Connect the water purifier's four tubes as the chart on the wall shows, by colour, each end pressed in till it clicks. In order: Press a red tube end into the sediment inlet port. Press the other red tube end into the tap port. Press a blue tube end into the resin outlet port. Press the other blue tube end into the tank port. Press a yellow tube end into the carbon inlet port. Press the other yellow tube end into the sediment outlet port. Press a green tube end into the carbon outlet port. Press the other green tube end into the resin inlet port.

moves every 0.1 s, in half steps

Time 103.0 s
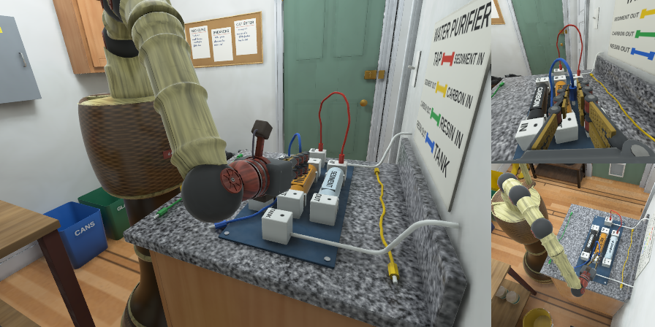C521 R525553379557518580582499442014e448470390

R484546512
R492536509503500498500
R496516505
hold
hold
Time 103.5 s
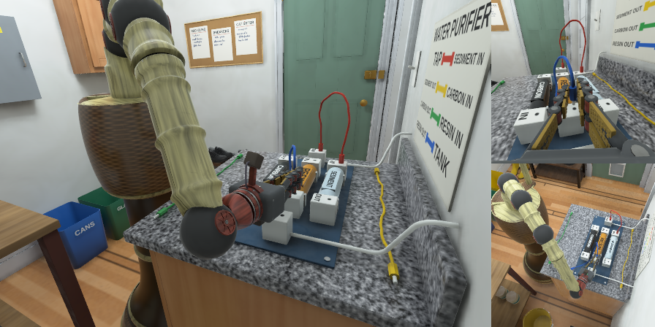C521 R522563381558510581582499442014e448480389

R500496503500500500500
hold
R501500504
R503504508502500499500
R503506508
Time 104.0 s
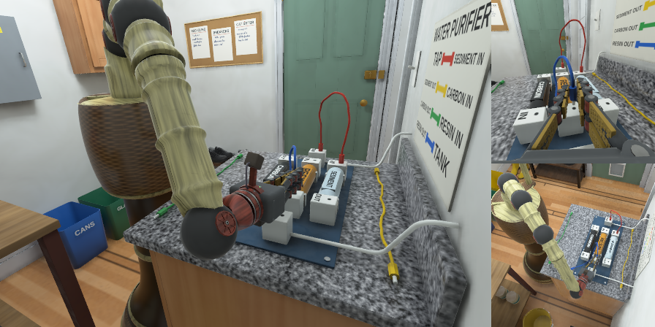C521 R522564381558509581582499442014e448481389

R502506506
R500504503
hold
hold
hold
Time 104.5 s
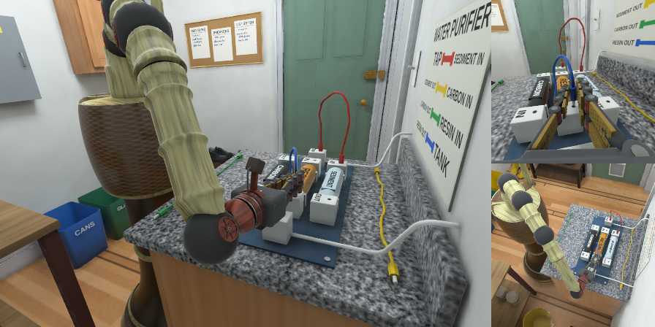C521 R523565381558509581582499442014e448483389

hold
hold
R502496506
R502496509
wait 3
R498494501
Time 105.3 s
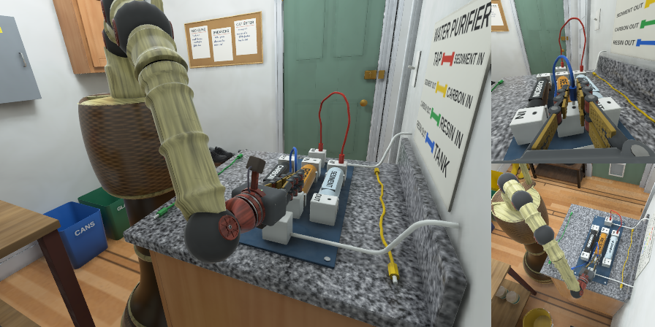C521 R523565382558509581582499442014e448483390

R497494500
R497494500
R498496501
hold
hold
R499500506
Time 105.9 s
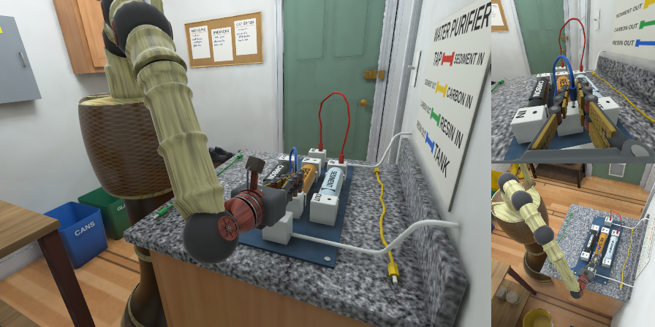C521 R523565381558509581582499442014e448483389

R499504506
R499506506
R500506503
R498508504
R498508504
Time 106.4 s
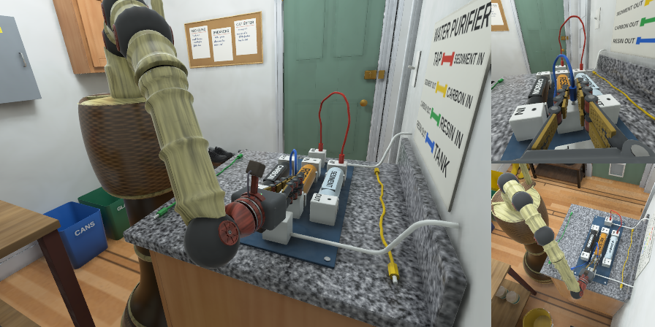C521 R523567381558509581582499442014e448485389

R499506506
hold
hold
R501506504
R499512506
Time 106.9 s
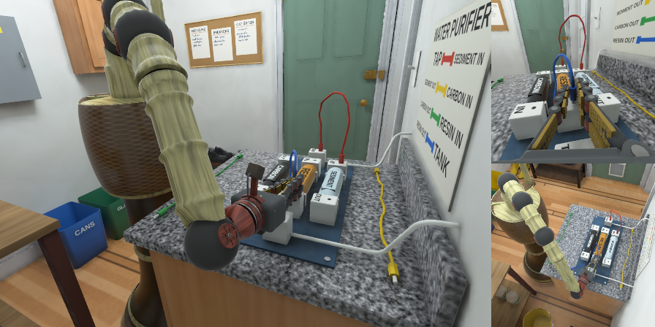C521 R523568381558508581582499442014e448487390

R499514506
R499516506
R499518506
R501516504
R499514506
